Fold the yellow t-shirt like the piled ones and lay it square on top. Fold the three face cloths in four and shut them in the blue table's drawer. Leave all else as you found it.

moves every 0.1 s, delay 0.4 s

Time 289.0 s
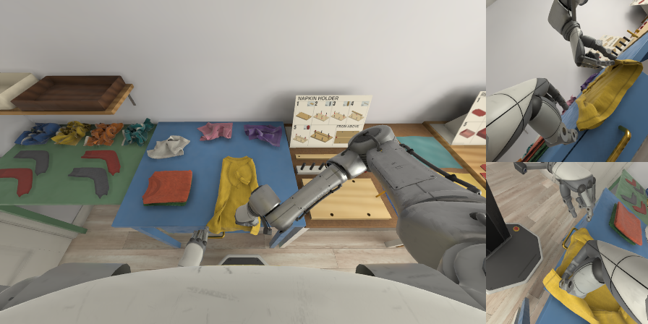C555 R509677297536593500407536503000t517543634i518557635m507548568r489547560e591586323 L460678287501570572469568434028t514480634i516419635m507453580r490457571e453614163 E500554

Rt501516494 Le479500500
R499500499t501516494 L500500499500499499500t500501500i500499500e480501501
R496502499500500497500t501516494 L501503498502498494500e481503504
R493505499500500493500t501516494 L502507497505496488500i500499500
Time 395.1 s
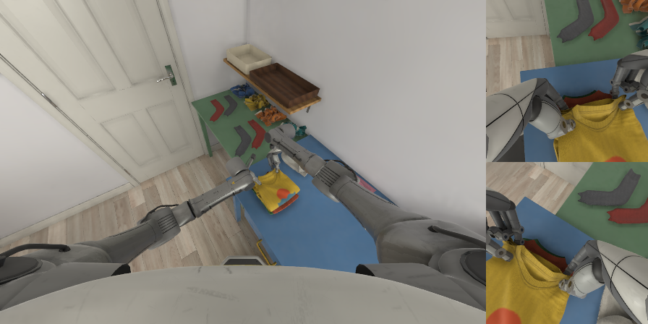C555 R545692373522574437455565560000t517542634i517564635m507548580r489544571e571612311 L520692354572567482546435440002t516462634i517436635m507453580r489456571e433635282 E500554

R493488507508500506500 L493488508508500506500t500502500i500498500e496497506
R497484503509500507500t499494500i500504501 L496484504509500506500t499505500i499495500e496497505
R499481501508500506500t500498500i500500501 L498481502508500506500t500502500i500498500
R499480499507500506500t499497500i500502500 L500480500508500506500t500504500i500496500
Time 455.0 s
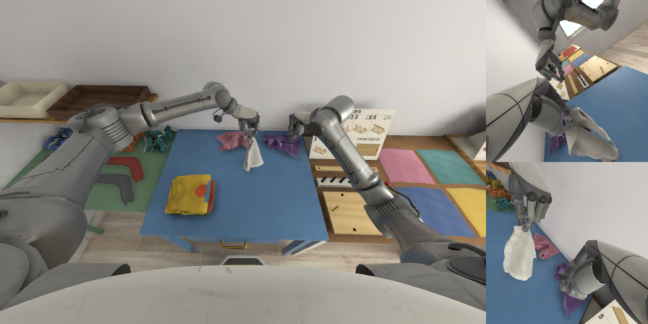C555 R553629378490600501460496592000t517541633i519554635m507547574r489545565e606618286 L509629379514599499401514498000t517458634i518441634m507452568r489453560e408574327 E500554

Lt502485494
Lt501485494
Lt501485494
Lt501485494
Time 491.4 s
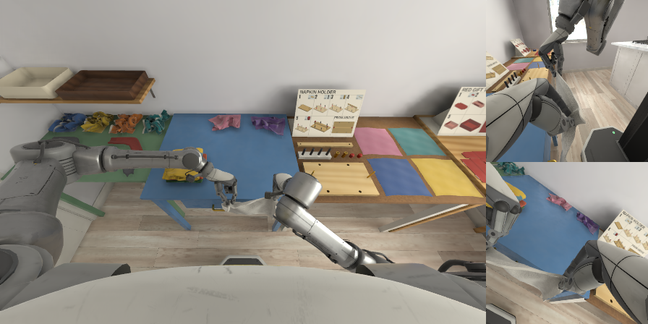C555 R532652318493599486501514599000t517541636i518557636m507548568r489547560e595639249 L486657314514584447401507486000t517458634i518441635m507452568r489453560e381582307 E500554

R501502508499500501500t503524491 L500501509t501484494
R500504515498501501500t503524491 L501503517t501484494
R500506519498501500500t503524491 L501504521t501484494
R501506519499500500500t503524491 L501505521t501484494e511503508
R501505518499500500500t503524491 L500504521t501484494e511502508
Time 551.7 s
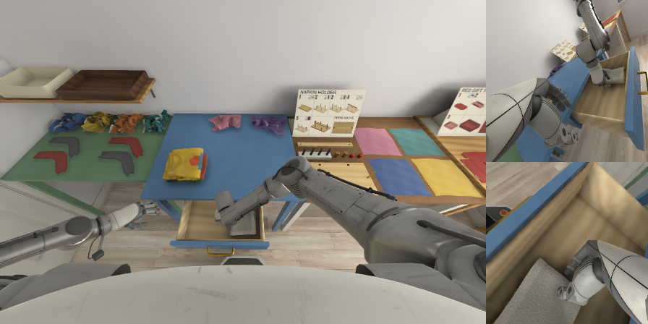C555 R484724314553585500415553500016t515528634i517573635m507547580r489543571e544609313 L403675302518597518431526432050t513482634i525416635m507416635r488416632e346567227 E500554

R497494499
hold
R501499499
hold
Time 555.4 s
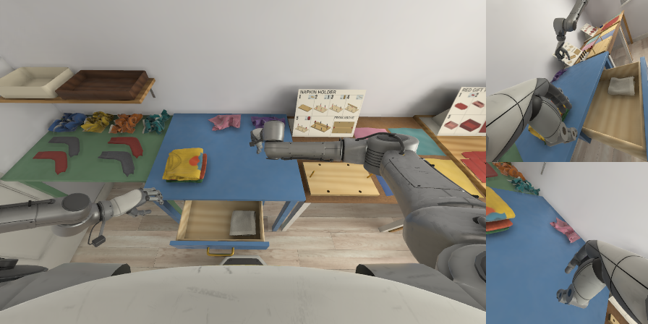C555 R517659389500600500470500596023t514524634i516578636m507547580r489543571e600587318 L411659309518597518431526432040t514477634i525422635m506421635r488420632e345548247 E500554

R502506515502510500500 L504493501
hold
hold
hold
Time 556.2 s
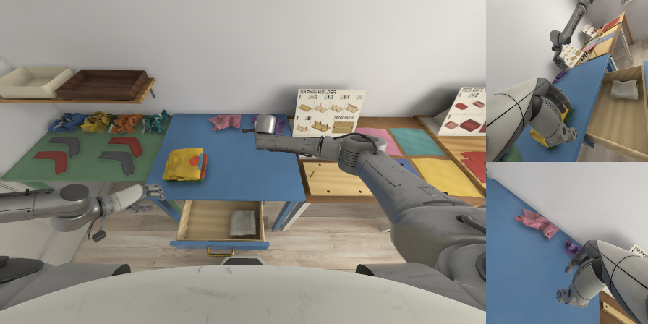C555 R519663406500600503501497600023t514524634i516578636m507547580r489543571e585592321 L413654311518597518431526432040t514477634i525422635m506421635r488420632e345543250 E500554

L511500505500503497500
L518500510499506495500
L525501515499508493500
L531502519499510492500
L535504521497512492500e505537519
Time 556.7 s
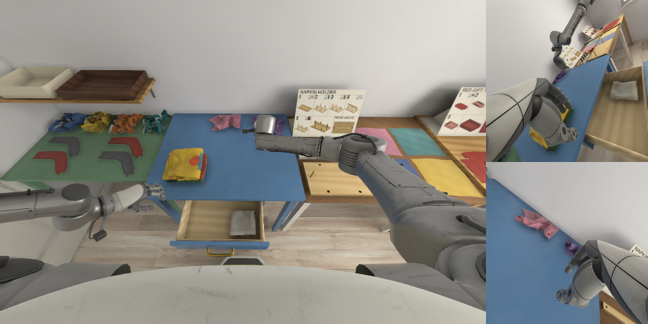C555 R519663406500600504501496600023t514524634i516578636m507547580r489543571e585592321 L414654312520596518431527433040t514477634i525422635m506421635r488420632e345544250 E500554

L537505524496513494500e508543521
L538506526495513498500e511545523
L537507529495511501500e516548526
L535508534494507505500e521550528
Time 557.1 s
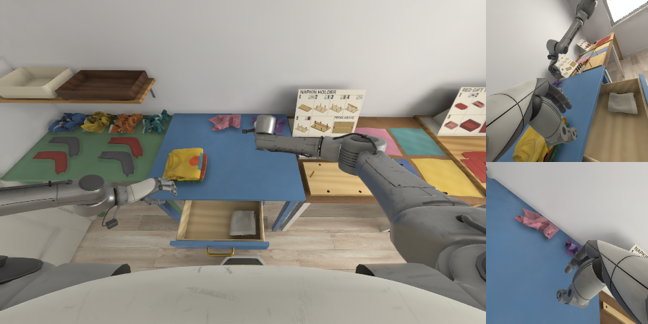C555 R519663406500600504501496600023t514524634i516578636m507547580r489543571e585592321 L426655319532594513426533442040t514477634i525422635m506421635r488420632e346553255 E500554

L532509539494503508500e525550528
L528507545496498511500e530548529
L525504550497492514500e534546529
L522501552498486514500e537544527
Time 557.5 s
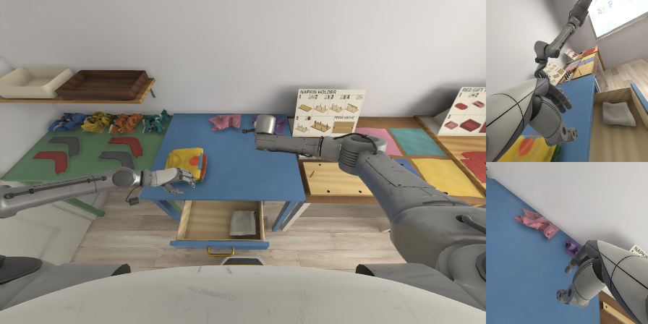C555 R519663406500600504501496600023t514524634i516578636m507547580r489543571e585592321 L441659330535594498417530453040t514477634i525422635m506421635r488420632e351571265 E500554

L519497553500480513500e540541525
L516492552501476512500e541537523
L513489548502474510500e542533521
L511487542504473508500e540528518
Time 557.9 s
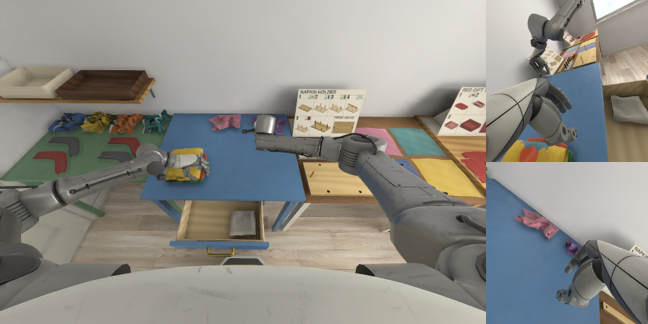C555 R519663406500600504501496600023t514524634i516578636m507547580r489543571e585592321 L452662349519598492416512447040t514477634i525422635m506421635r488420632e363591276 E500554

L508485536505474506500e537523515
L506485529505476504500e533518512
L504487522504480502500e529514510
L503489515503484501500
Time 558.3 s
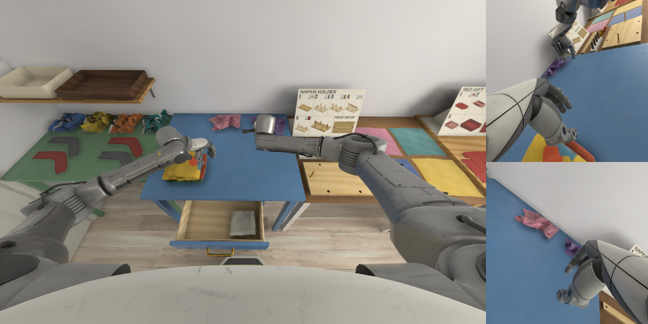C555 R519663406500600504501496600023t514524634i516578636m507547580r489543571e585592321 L457659371506600495438500422040t514477634i525422635m506421635r488420632e379606286 E500554

L502492509503489501500
L502496504502495501500
hold
L500499499
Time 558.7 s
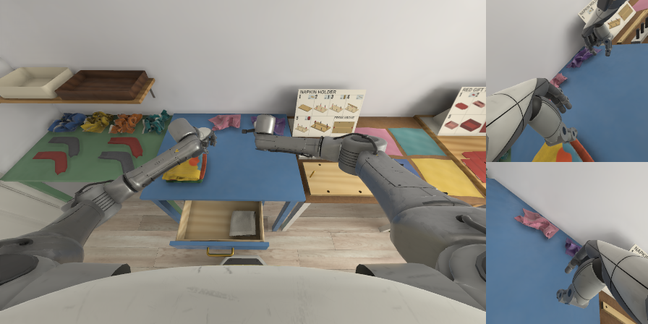C555 R519663406500600504501496600023t514524634i516578636m507547580r489543571e585592321 L459654384502600501467502406040t514477634i525422635m506421635r488420632e392614291 E500554

hold
hold
hold
hold
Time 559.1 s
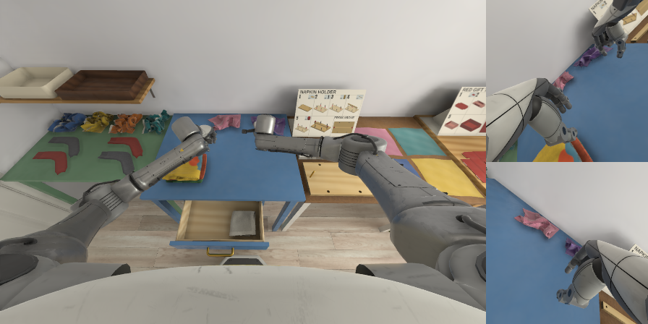C555 R519663406500600504501496600023t514524634i516578636m507547580r489543571e585592321 L460653386501600503474503403040t514477634i525422635m506421635r488420632e396616292 E500554

L501499498
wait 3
Lt500501500i500498500m500501500
Lt499507502i499491502m499508496r500505498
Lt497518502i496479502m499526477r500523486
Lt495527500i494476500m500529460r500536463
Lt496526497i494476497m501521455r500530452
Li495486497m501507472r501512459
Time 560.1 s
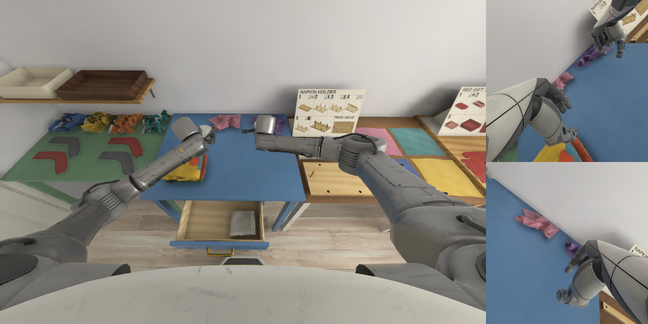C555 R519663406500600504501496600023t514524634i516578636m507547580r489543571e585592321 L460653386501600503474503404040t514477634i525421635m506422635r488420632e396616292 E500554

Li497493498m501501485r501500478
Lm500501494r501501492
Lm500500496r500500495
B502500499
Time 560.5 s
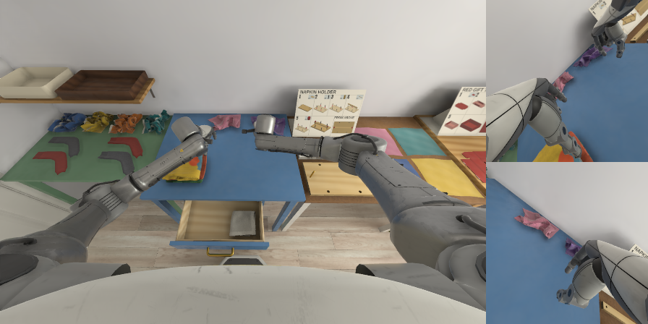C555 R519663406500600504501496600023t514524634i516578636m507547580r489543571e585592321 L460653386501600503474503404068t509506634i518391636m506453590r488458588e396616292 E500554

B507500496
B516499492
B526498487
B534497483
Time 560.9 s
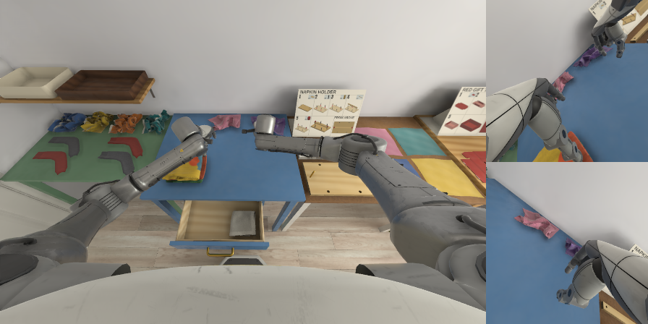C555 R519663406500600504501496600023t514524634i516578636m507547580r489543571e585592321 L460653386501600503474503404073t509510633i516389635m507453581r489457573e396616292 E500554

B540497480
B545496477
B548496476
B548496475
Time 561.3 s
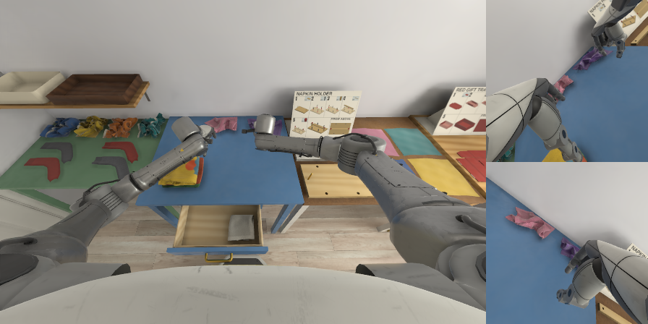C555 R519663407500600504501496600023t514524634i516578636m507547580r489543571e584592322 L460653387501600503474504404074t509510633i516389635m507453581r489456572e396616291 E500554

B547496476
B544496477
R500498498 B539497480
B533497483
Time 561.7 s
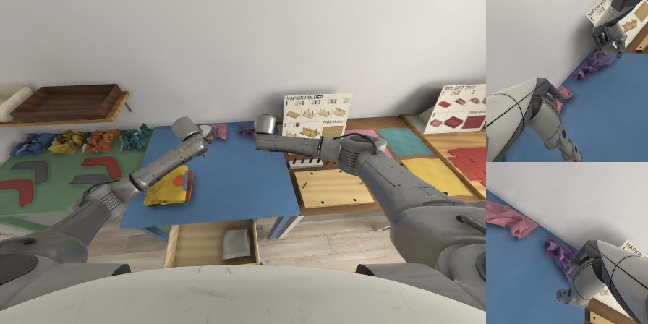C555 R519663406500600504501496600023t514524634i516578636m507547580r489543571e584592319 L460653386501600503474503404074t509510633i516389635m507453581r489456572e395616289 E500554

B526498487
B517499492
B507500496
hold
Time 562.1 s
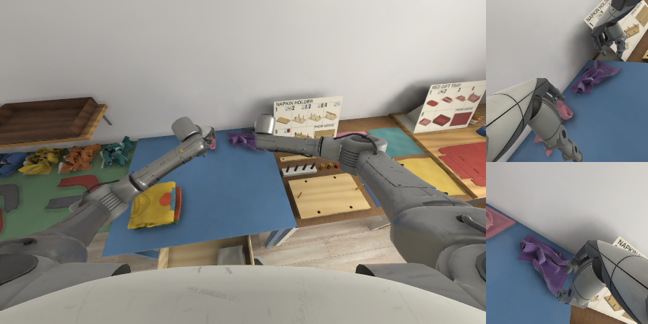C555 R518663405500600503501497600023t514524634i516578636m507547580r489543571e584592319 L460653385501600503474503404074t509510633i516389635m507453581r489456572e395616288 E500554

hold
hold
hold
hold
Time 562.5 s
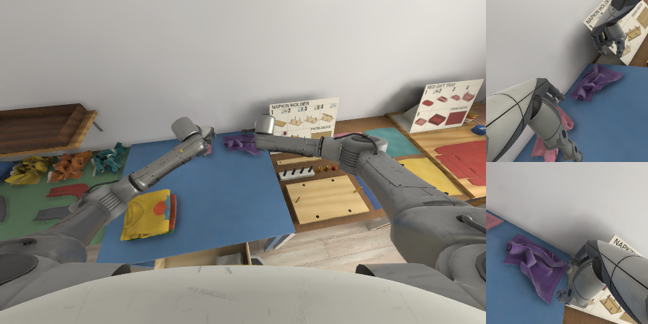C555 R518663405500600503501497600023t514524634i516578636m507547580r489543571e585592320 L460653384501600503474503404074t509510633i516389635m507453581r489456572e395616290 E500554

hold
hold
L500498497
hold
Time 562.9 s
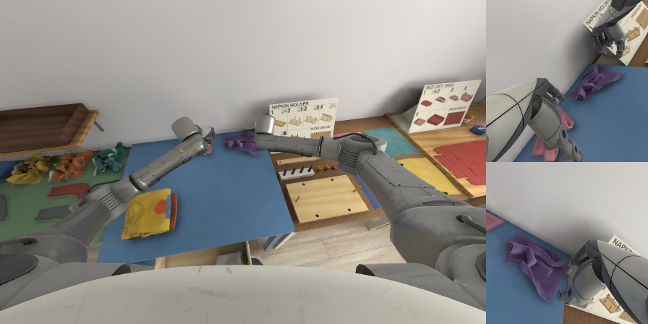C555 R519663406500600503501497600023t514524634i516578636m507547580r489543571e585592321 L460653386501600503474503404074t509510633i516389635m507453581r489456572e396616292 E500554

hold
R500501499 L501501500
R500506499e497508501 L501507499e502507502
R501515499e497516501 L500515499e501516502
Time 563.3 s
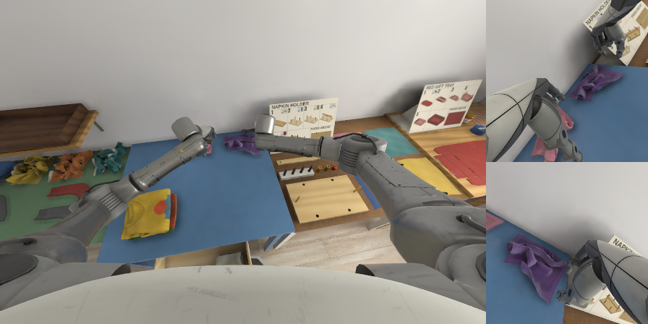C555 R519663406500600504501496600023t514524634i516578636m507547580r489543571e585592321 L460653385501600503474503404074t509510633i516389635m507453581r489456572e396616292 E500554

R501522499e497523500 L500522498e501522501
R501525499e496525500 L500525499e503523501
R500524499e496524500 L500524499e503522501
R500521499e497522500 L500521499e502521502
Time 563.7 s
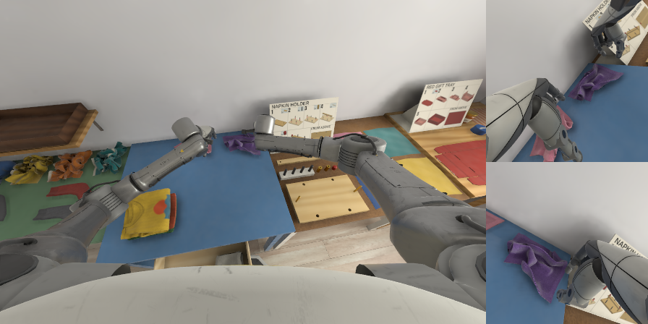C555 R518663406500600503501497600023t514524634i516578636m507547580r489543571e584591321 L460653385501600503474503404074t509510633i516389635m507453581r489456572e396615292 E500554

R500520499e497521501 L501520499e502521502
R501517498e499520501 L501517499e501520503
R501510499e500515502 L501510499e500515504
L500502499
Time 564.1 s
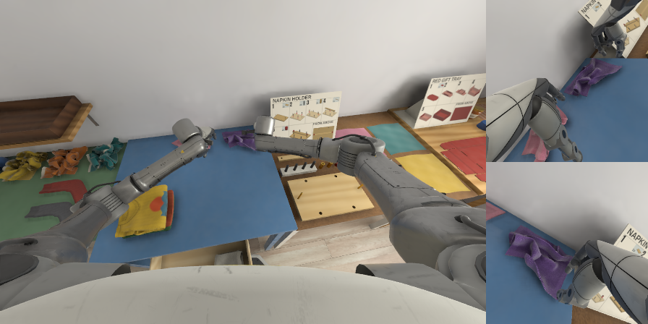C555 R518664406500600503501497600023t514524634i516578636m507547580r489543571e584592321 L460655385501600503474503404074t509510633i516389635m507453581r489456572e396616291 E500554

hold
R500498498
hold
hold
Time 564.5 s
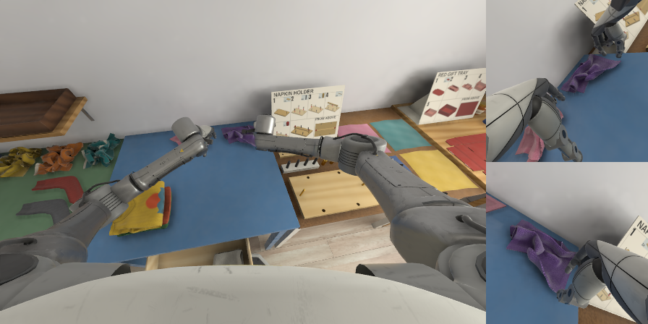C555 R519662406500600504501496600023t514524634i516578636m507547580r489543571e585592321 L460653385501600503474503404074t509510633i516389635m507453581r489456572e396616292 E500554

R503504503500500498500
R505508508500501495500
R505510510500501494500
R505510510500501493500
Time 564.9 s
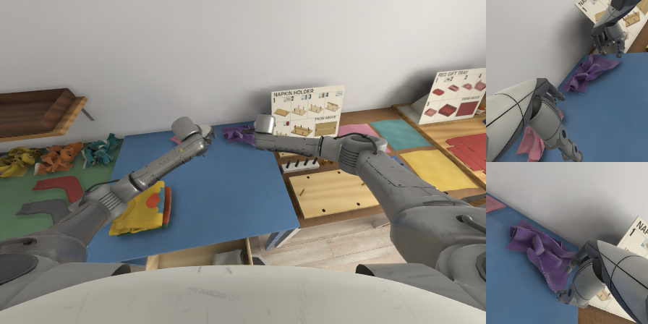C555 R519662406500600504501496600023t514524634i516578636m507547580r489543571e585592321 L460653386501600503474503404074t509510633i516389635m507453581r489456572e396616292 E500554

R505510509500501493500
R505510508501502492500
R505512507501502492500
R503513506500501493500
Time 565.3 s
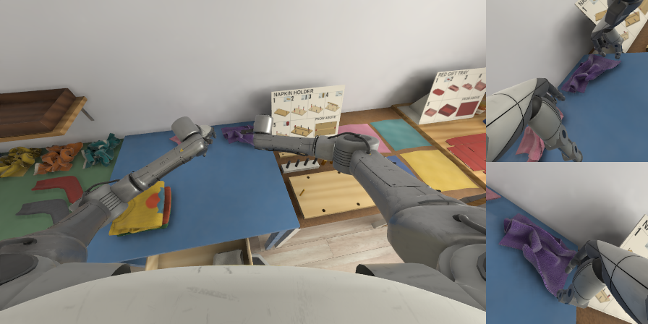C555 R520666409507600503501497600023t514524634i516578636m507547580r489543571e581592322 L460653386501600503474503404074t509510633i516389635m507453581r489456572e396616292 E500554

R501514504500501495500
R501513502
R501508500
hold
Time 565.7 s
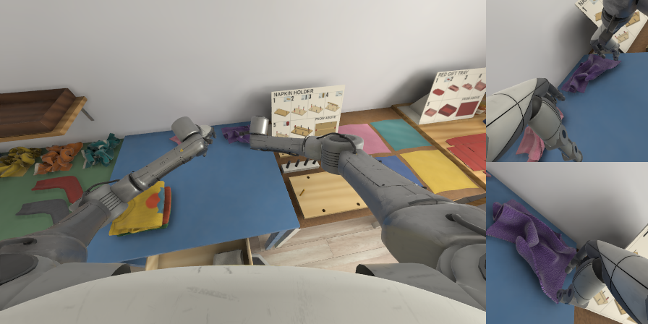C555 R523672413518598503503497600023t514524634i516578636m507547580r489543571e572594323 L460653386501600503474503404074t509510633i516389635m507453581r489456572e396616292 E500554

R501500498
hold
hold
hold
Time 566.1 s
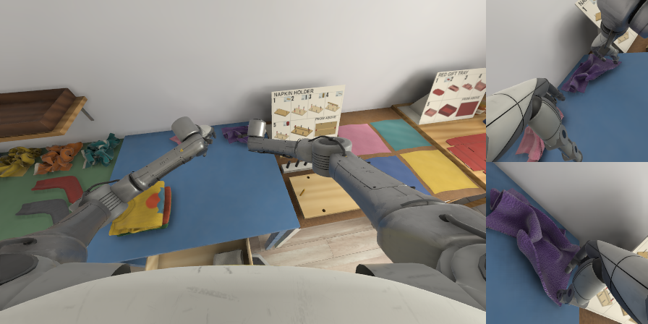C555 R523676415521598502504497600023t514523634i516578636m507547580r489543571e565596323 L460653385501600503474503404074t509510633i516389635m507453581r489456572e396616292 E500554

hold
R501501498
Rt500500501
hold
R501502499
R501502499
Rt500501500i500498500
R501502500t500502500
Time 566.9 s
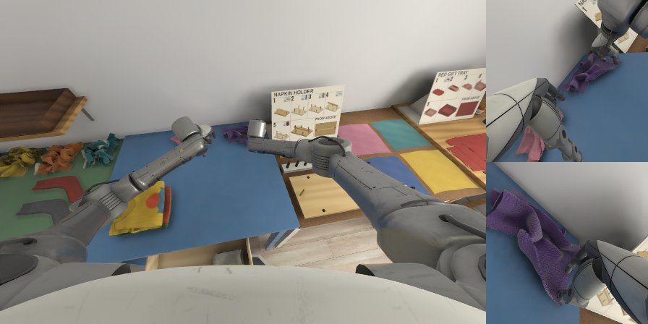C555 R523676415521598502504497600022t514524634i516578636m507547580r489543571e565596323 L460653386501600503474503404074t509510633i516389635m507453581r489456572e396616292 E500554

R501502501
R501502501t501509498i501493498m500500499r500500499
R501502501t502516497i502487497m500500496r500500497
Rt502520495i502483496
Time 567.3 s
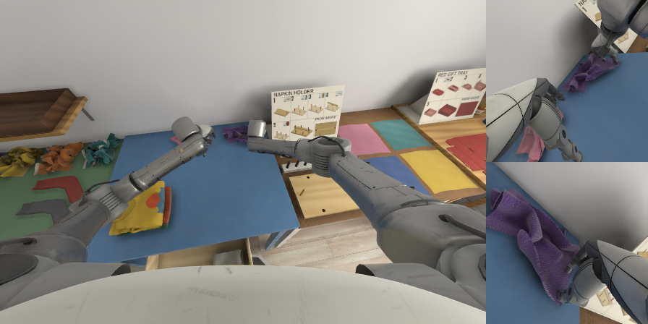C555 R523676415521598502504497600022t514524635i516577636m507547580r489543571e565596323 L460653386501600503474503404074t509510633i516389635m507453581r489456572e396616293 E500554

R501501501t501515496m500500496r500500497
Rt500510497i501492498m500500497r500500497
R501500501t500507499i501494499m500500497r500500497
Rt500507498i501494498m500500497r500500497
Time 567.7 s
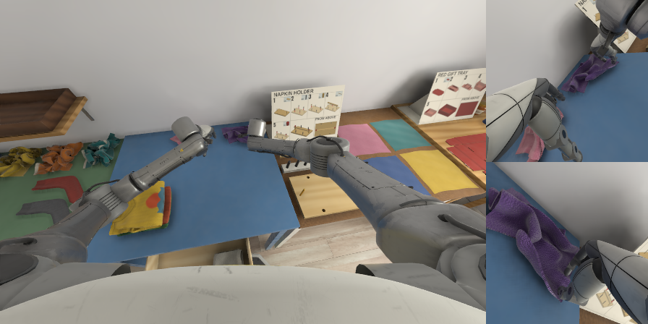C555 R523677416521598502504497600009t516533633i518568634m507547578r489543569e564596323 L460653386501600503474503404074t509510633i516389635m507453581r489456572e396616293 E500554

R500501501t500508498i501493498m500500497r500501497
Rt500509498i501492498m500500497r500501497
R501501501t500509498m500500497r500501497
R501501501t500510497i501491497m500500497r500501498
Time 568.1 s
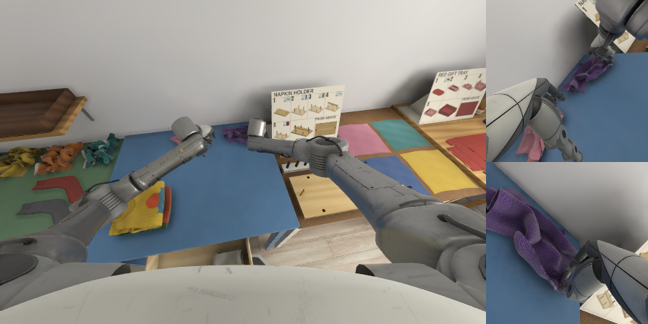C555 R523677417521598502504497600000t517541631i518561633m507547574r489543566e563596323 L460653386501600503474503404074t509510633i516389635m507453581r489456572e396616292 E500554

R501501501t500511497i501490497m500501498
R501501501t500511497m500501498r500501499
R501501501t500511497r499501499
R502502501t501512496i502489496r499502499
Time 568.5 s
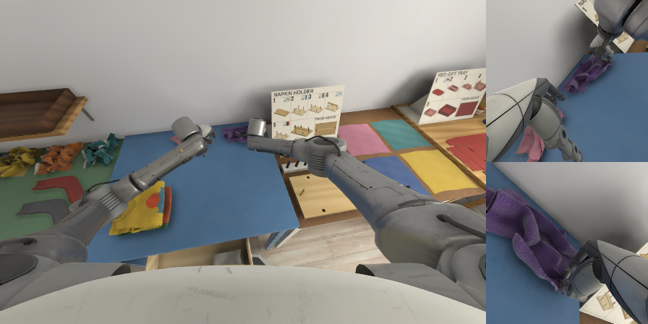C555 R523677418521598502504497600000t517541632i518561634m507547570r489544562e562596323 L460653386501600503474503404074t509510633i516389635m507453581r489456572e396616293 E500554

R501502501t501513496
R501501500t501513496
Rt501513496
Rt501513496i502488496
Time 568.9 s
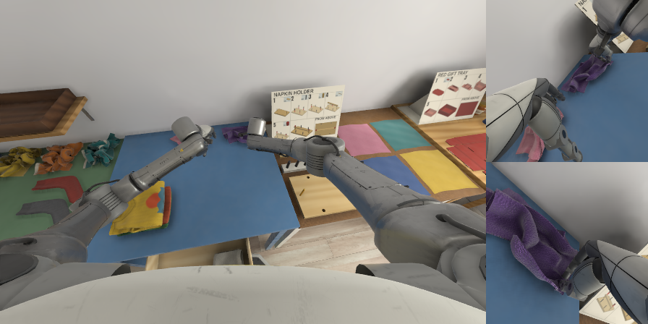C555 R523677418521598502504497600000t517541633i518560634m507548568r489546561e561596323 L460653386501600503474503404074t509510633i516389635m507453581r489456572e396616293 E500554

R501502499t501513496
Rt501513495
R501501499t501514495i501487495
Rt501514496
Rt501514496
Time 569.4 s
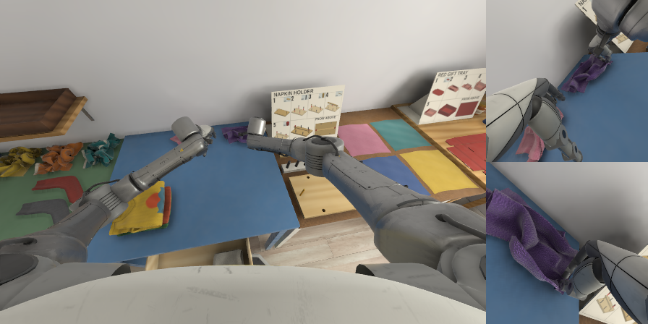C555 R523677419521598502504497600000t517542633i518561634m507548568r488547560e560596323 L460653386501600503474503404074t509510633i516389635m507453581r489456572e396616293 E500554

Rt501514495i502487495
Rt501514495i502486495
Rt501514495
Rt501515495
R501498497500500501500t501515495
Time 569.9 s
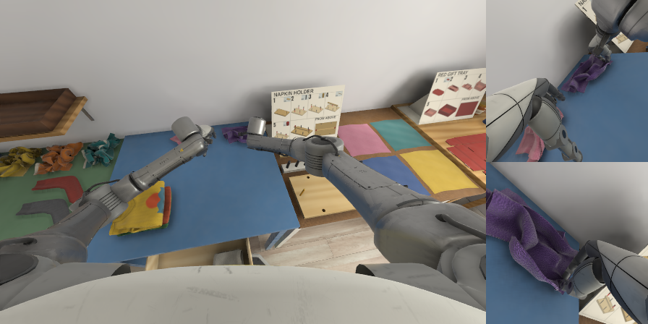C555 R523676419521598502504497600000t517542634i518560634m507548568r488547560e560596323 L460653386501600503474503404074t509510633i516389635m507453581r489456572e396616293 E500554

R501490493500499502500t501515495
R500483489501499503500t501515494
R500479486501500503500t501515494i502485494
R500481483500499502500t501515494
R501483482499498503500t501515494
R501486481499498503500t501515494i503485494
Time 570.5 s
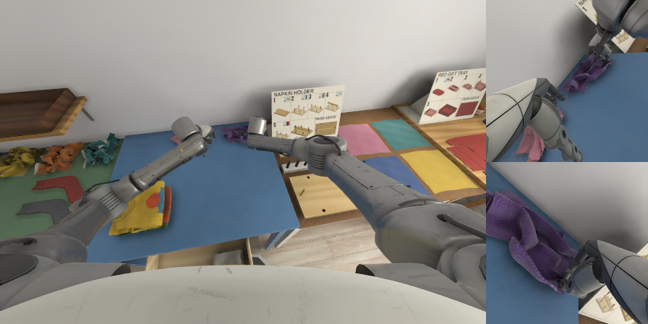C555 R523675418520598502503497600000t517542634i517560635m507548568r488547560e563595323 L460653386501600503474503404074t509510633i516389635m507453581r489456572e396616292 E500554

R501488480500498502500t501515494e520495498
R501488480500498502500t501515494
R502488480499499502500t501514495
R501489479499499502500t501514495
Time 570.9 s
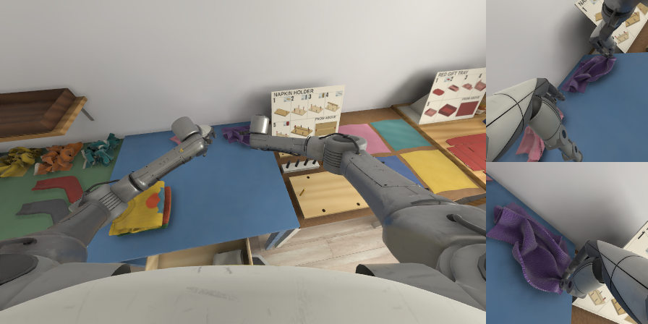C555 R523667412516599504502496600000t517543633i517560635m507548568r488547560e575594323 L460653386501600503474503404074t509510633i516389635m507453581r489456572e396616292 E500554

R501490479500499502500t501514495
R502490479500499502500t501514495
R501490479499498501500t501514495
R501490479499498501500t501514495
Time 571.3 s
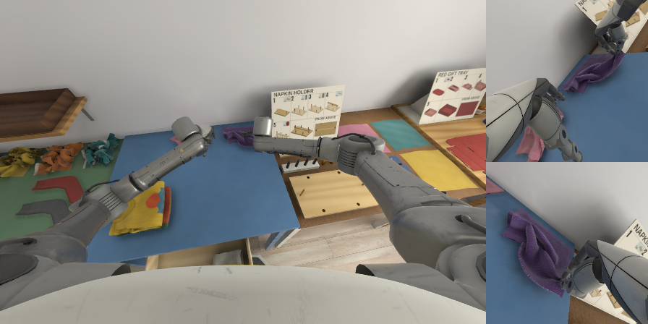C555 R523663403513599504499496600000t517543633i518560635m507548568r488547560e585592321 L460653386501600503474503404074t509510633i516389635m507453581r489456572e396616292 E500554

R501490479t501514495e513497496
R501492484500500501500t501514495e509496498
R500495492t501514495e502498500
Rt501514494
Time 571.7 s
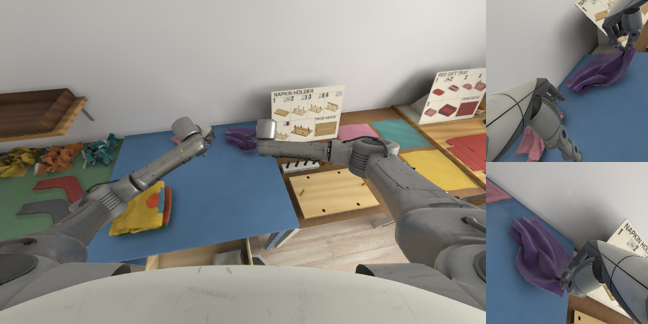C555 R523659395510599504498496600000t517544633i518560635m507548568r488547560e592592318 L460653386501600503474503404074t509510633i516389635m507453581r489456572e396616292 E500554

R500500499499499500500t501514494
Rt501514494
Rt501514495
Rt501514495
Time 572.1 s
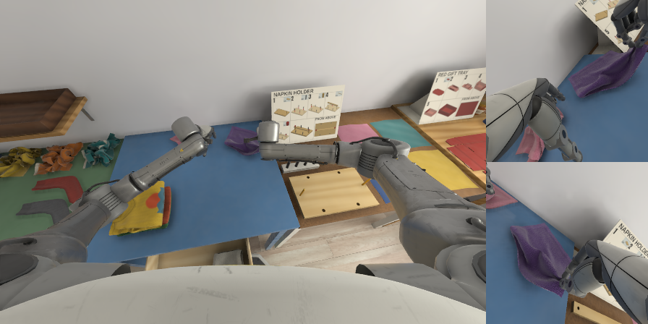C555 R523656389509600505497496600000t517544634i518560635m507548568r488547560e596591317 L460653386501600503474503404074t509510633i516389635m507453581r489456572e396616292 E500554

Rt501514495
R500497499t501514495 L499499498t500497501i500501500
R498490499500500501500t501514495 L496498496500499498500
R496485498500500502500t501514495 L493497493500498497500t501495501i500502501
R494483497500499502500t501514494 L492497492500498497500t500494501i500501500m500500499r500500499
